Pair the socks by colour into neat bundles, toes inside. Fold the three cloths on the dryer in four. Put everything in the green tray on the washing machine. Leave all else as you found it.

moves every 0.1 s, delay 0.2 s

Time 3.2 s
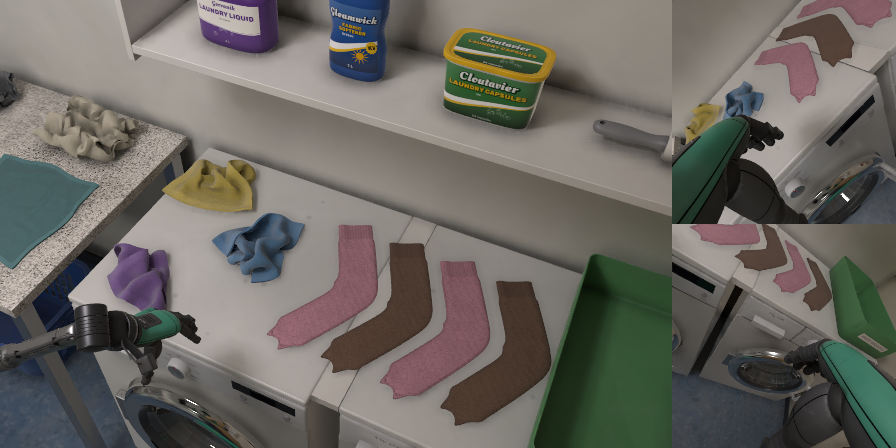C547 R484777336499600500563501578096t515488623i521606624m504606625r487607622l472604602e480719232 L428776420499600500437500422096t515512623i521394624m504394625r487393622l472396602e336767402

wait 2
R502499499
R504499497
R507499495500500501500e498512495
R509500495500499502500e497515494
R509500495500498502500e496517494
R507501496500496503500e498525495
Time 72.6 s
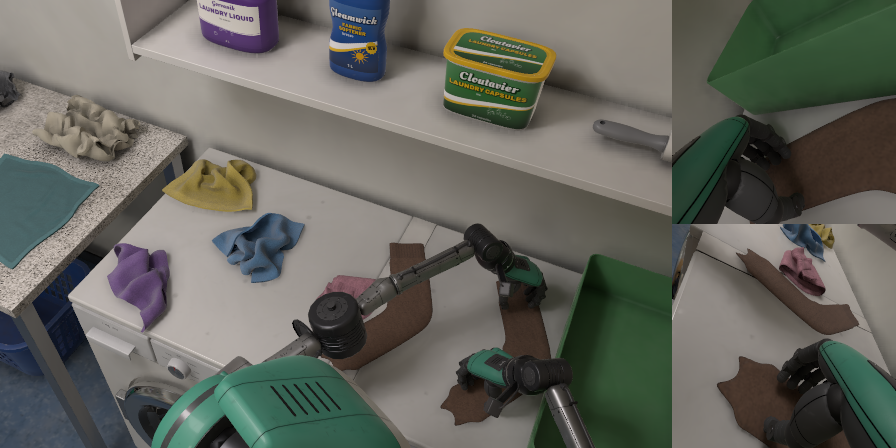C547 R571802416500600500439500579041t515519624i521575625m504575625r488576621l473578609e602764317 L602802471500600500401500485041t515481624i521425625m504425625r488424622l473423610e504764430

R500505499 L499505500
L499505500
R500504500t501499500
R501503500m500501501
L500504500
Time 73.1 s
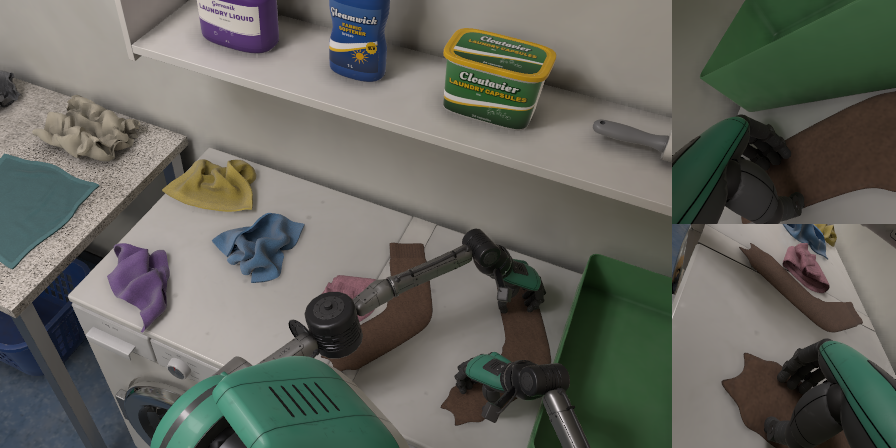C547 R571805416501600501439500579040t514519624i521575625m504575625r488576621l473578609e603766317 L602805470501600500401501485041t515481624i521425625m504425625r488424622l473423610e503766432

Lt501501500
R500503500i501500501m499501501 L500503500
Rt502499501
R500502500 Li500499501
Ri500501500
Rm500501500
hold
Lt500501501
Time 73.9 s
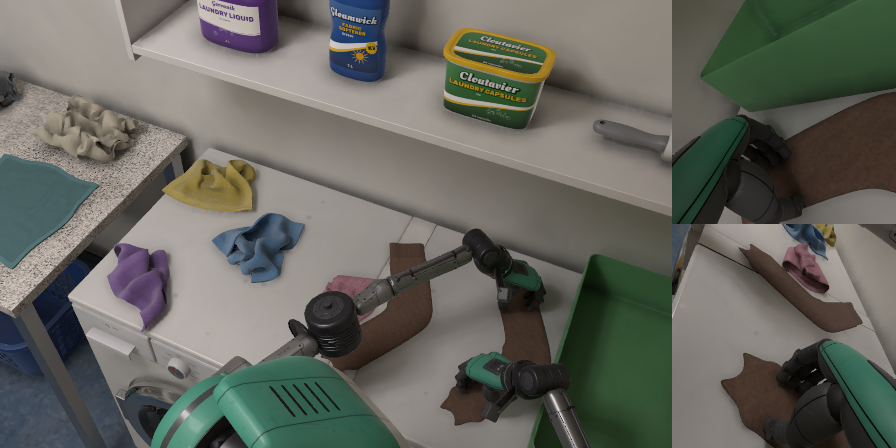C547 R571804416500600501439500579041t515519625i521575626m504575626r488576621l473578609e603766317 L602805470500600500401501485041t515481624i521425626m504425625r488424622l473423610e503766432

hold
Rt501503500i500497500m500497500r500497500l500497500 Lt500498500i500504500m500503500r500503500l500501500
Rt500506500i500494500m500495500r500495500l500495500 Lt500494500i500507500m500505500r500505500l500503500
Rm500495500r500495500l500495500 Lm500505500r500505500
Rt500506500i500494500m500495500r500495500l500495500 Lt500495500i500507500m500505500r500505500l500503500
Rt500505500i500494500m500495500r500495500l500495500 Lt500495499i500507499m500505500r500506500l500504500
Rt500506500i500494500m500495500r500495500l500495500 Lt500495499i500507499m500505500r500505500
Rt500506500i500494500m500495500r500495500l500495500 Lt500495500i500506500m500505500r500506500l500504500
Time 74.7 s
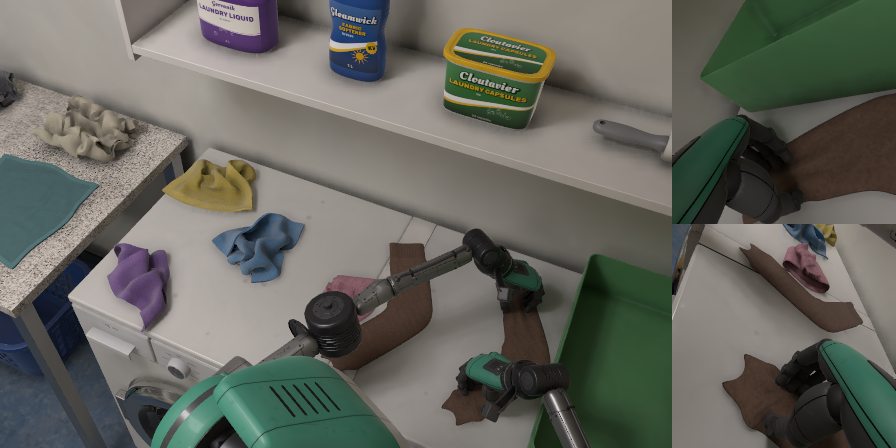C547 R571804416500600500439500579030t515523625i521569626m504569625r488570621l473572609e603766317 L602804470500600500401501485030t515476625i521432626m504430625r488430622l473426610e503766432

Rt500506500i500494500m500495500r500495500l500495500 L500503501i500504500m500505500r500506500l500505500
Rt500506500i500494500m500495500r500495500l500495500 Lt500497500i500505500m500504500r500506500l500505500
Rt501507500i500493500m500495500r500495500l500495500 Lt500496500i500506500m500505500r500506500l500506500
Rt501507500i500493500m500495500r500495500l500495500 Lt500495500m500504500r500506500l500506500
Rt500507499i500493499m500495499r500495500l500495500 L500504500t500495500i500505500m500504500r500506500l500506500
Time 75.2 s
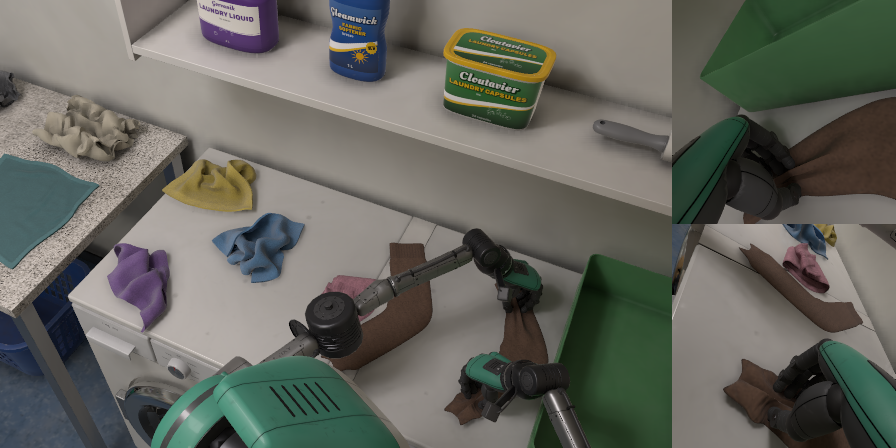C547 R571804416500600500439500579014t514531625i521560626m504561625r488562622l472564609e603766317 L602805470500600500401500485016t515471624i521441625m504439625r488440622l472433610e503766432

Rt500507499i500493499m500494500r500495500l500495500 Lt500495500i500506500m500504500r500506500l500506500
Rt500507500i500494499m500495500r500495500l500495500 Lt500495500i500506500m500504501r500506500l500506499
Rt500506500i500494499m500495500r500495500l500495500 Lt500494499i500507498m500504500r500506499l500506499
Rt500502499m500494499r500495500l500495500 Lt499493499m500505500l500506500
Ri499497499m500494500r500495500l501494500 L500504501t499497499i500502499m500505500l500505500
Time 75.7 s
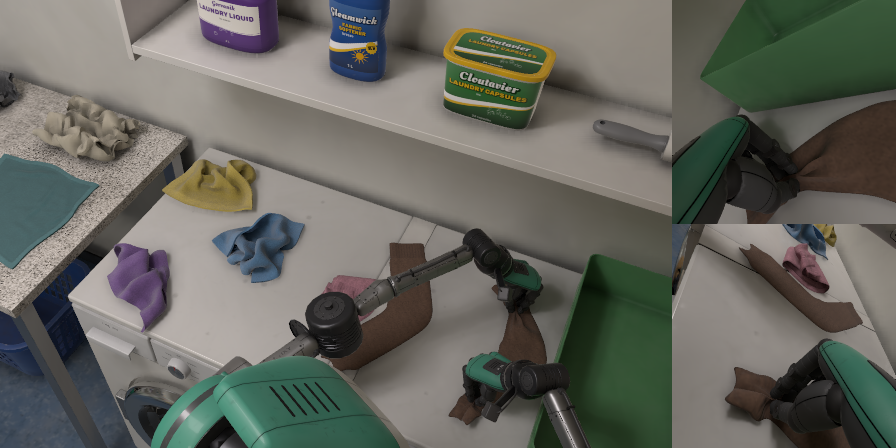C547 R571804416500600501439500579000t515538626i521552626m504553626r488553622l472555609e603766317 L602804470500600500401501485003t516465625i521448626m504446625r487450622l472444609e503766432

Rt502518494i498490497m501496498r500496500 Lm500505500r500501500l501505500
R501502500t504533486i498483493m501494496 Lt500490497i499505498m500502499
R501503500t506543477i498477489m501491494 Lt502475491i498512495m501504497
Rt506542477m501490494 L499503501t504463482i498519491m501507495
Lt505459478i498523489m501509494
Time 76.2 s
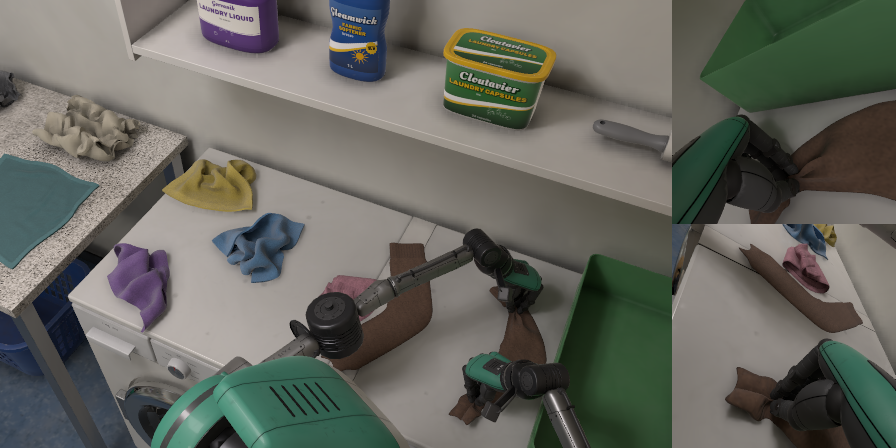C547 R571804416500600500439500579000t514540625i520550625m504550626r487548622l473549609e603766317 L602805470500600500401500485000t515465625i521449626m504450625r487453621l473451609e503766432

Ri498479489 L500504501
Lm500509495
Lt504462479
hold
hold
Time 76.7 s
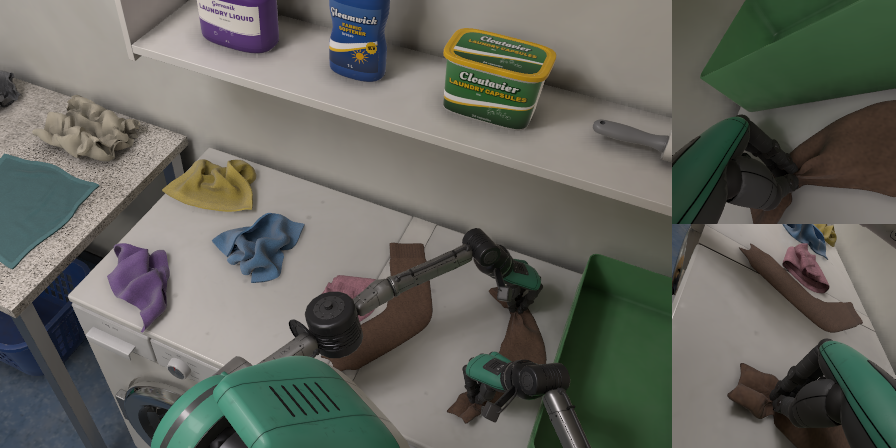C547 R571804416500600501439500579000t513543624i521549625m504551626r487547622l473548609e603766317 L602804470500600500401500485000t516461624i521447626m505450625r487453621l473451609e503766432

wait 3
L500503500
hold
hold
L501504501
hold
hold
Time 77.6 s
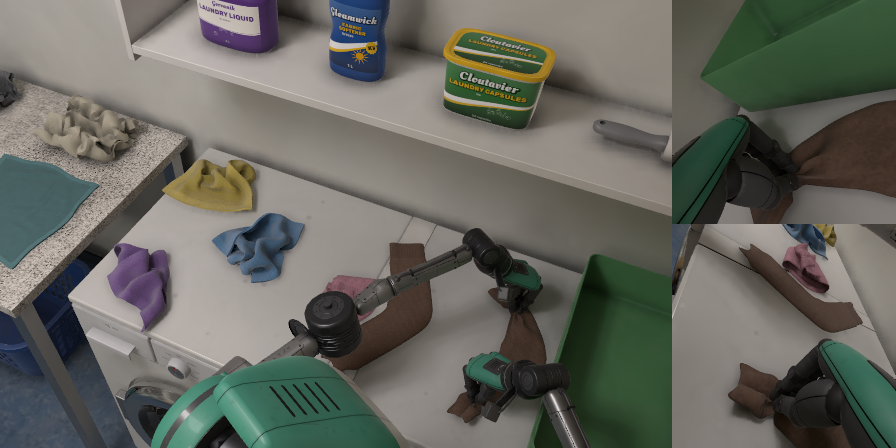C547 R571804416500600501439500579000t513543624i521549625m504551626r487547622l473548609e603766317 L602804470500600500401500485000t516461624i521447626m504450625r487453621l473451609e503766432

L500504500
hold
hold
hold
R500500500 L499500500
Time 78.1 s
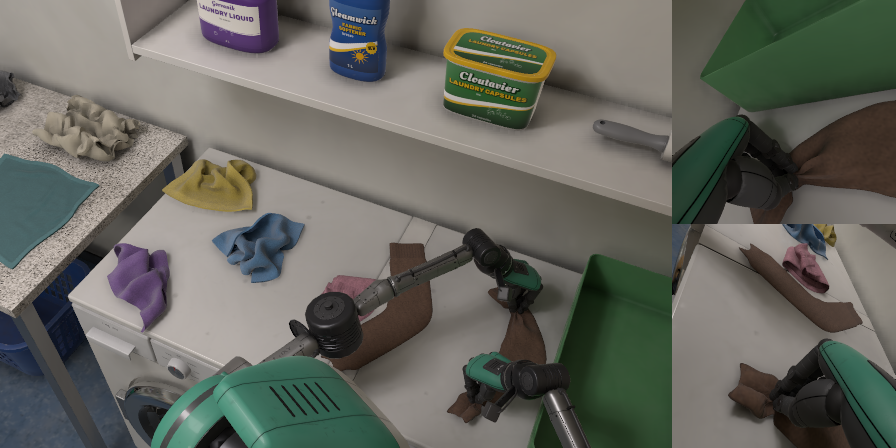C547 R571804416500600501439500579000t513543624i521549625m504551626r487547622l473548609e603766317 L602804470500600500401500485000t516461624i521447626m504450625r487453621l473451609e503766432

R499495500 L499495500
R497488500 L497488501
R495481500499501501500m501487493 L496481501
R493477501 L493476501
R491475502t508535480 L491475502
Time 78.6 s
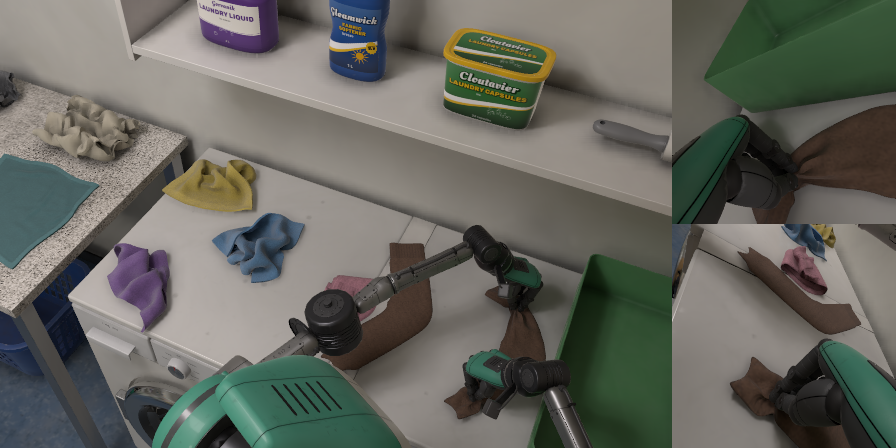C547 R570801416500600500439500579000t512547623i521547625m503553626r487547622l473548609e603765317 L601802471500600500401500485000t516460624i521447627m504450625r487453621l473451609e502765433

R489474504 L489475504
R488475505 L488475505
R485476506e496485512 L485475506
R484477507 L484477507
R482480509 L482480508
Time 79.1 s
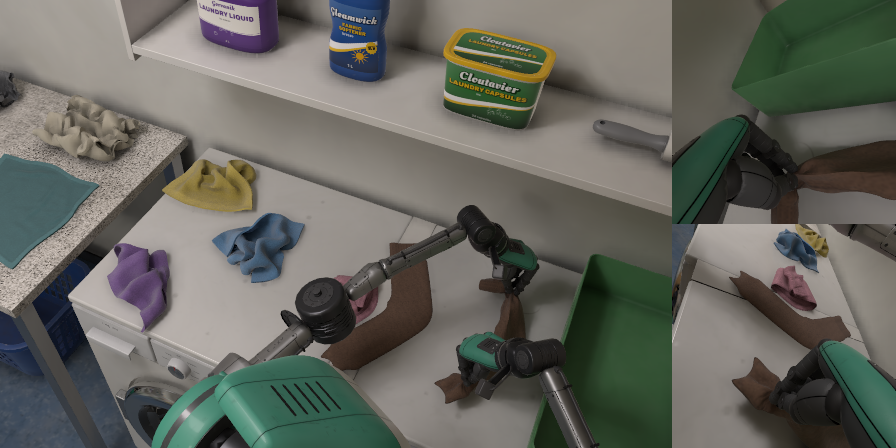C547 R565788418500600499439500579000t511547623i521546624m501553626r487547622l473548609e601759322 L596788473500600500401500485000t516460624i521447627m504450625r487453621l473451609e498759437

R481483510 L481483509
R479485511 L480485511
R478487513 L479487512
R477490514 L478491513
R477495514 L477495514e480498513
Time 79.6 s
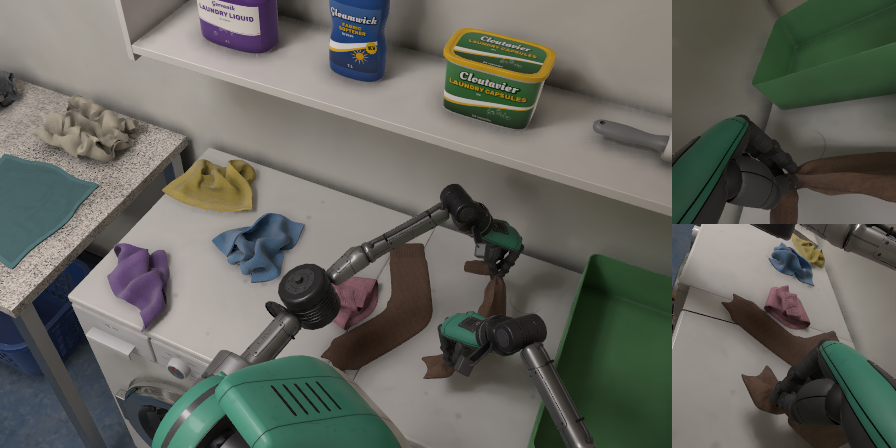C547 R555779423500600499439500580000t511548623i521546624m501553626r487547622l473548609e598754330 L586779478500600500401500485000t516460624i521447627m504450625r487453621l473451609e490757443

R477498515 L477498515
R476500515e491493518 L477499515
R476501515e490492518 L477501515
R477502515 L477503514
R477505514 L477505513
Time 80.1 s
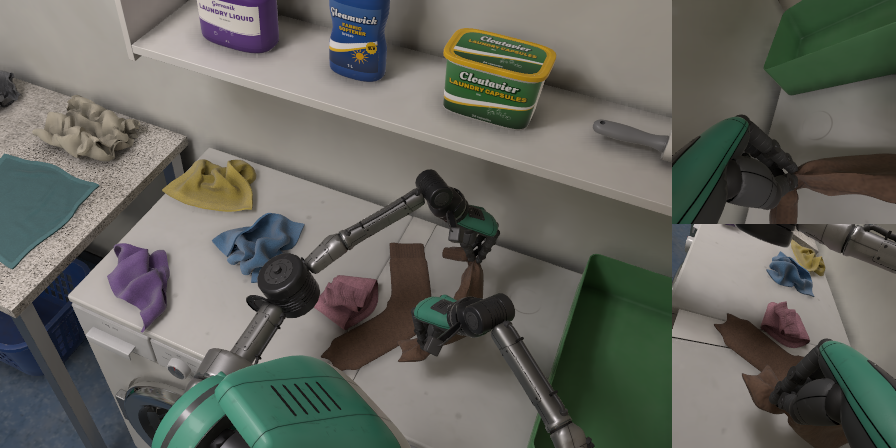C547 R543778431500600499439501580000t511548623i521546624m501553626r487547622l473548609e594750340 L575778485500600500401500485000t516460624i521447627m504450625r487453621l473451609e480758449

R478508514 L478508513
R478512513 L479511513
R479514513 L479513512
R479514513 L479513512
R478512512e490499514 L478513512
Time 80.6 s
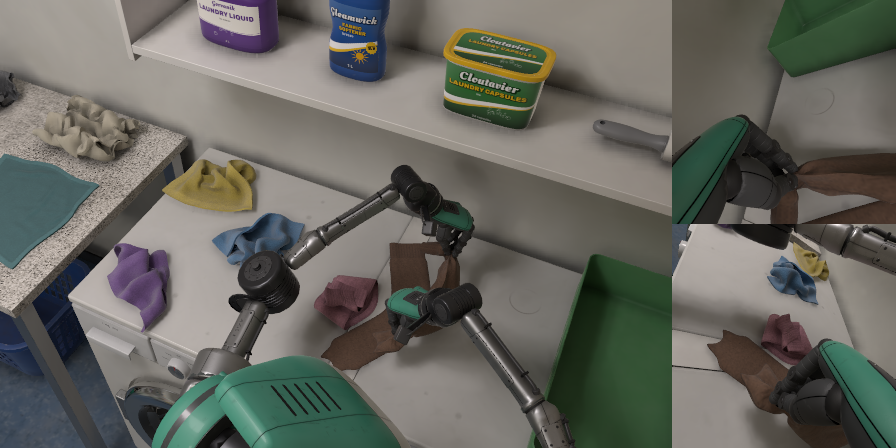C547 R533782437500600499439501580000t511548623i521546624m501553626r487547622l473548609e590750347 L565782491500600500401500485000t516460624i521446627m504450625r487453621l473451609e472761453

R477512512e489498514 L478512512
R478512511 L478513512
R479514511 L480514511
R482516510 L482516510
R485517507 L485517507e485505503
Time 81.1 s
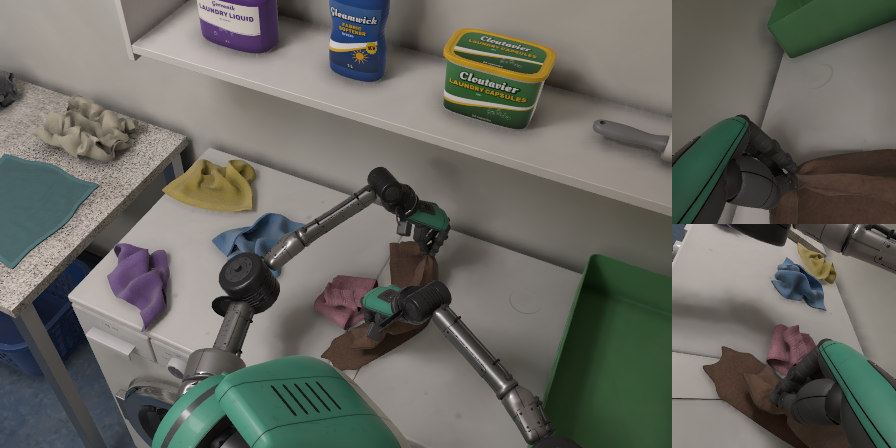C547 R522788443500600499439501580000t511548623i521546624m501553626r487547622l473548609e584750355 L554789498500600500401500485000t516460624i521446627m504450625r487453621l473451609e462766456

R488516505 L488516505
R491514503 L491513503
R494511502 L494510502
R497505501
L499502500
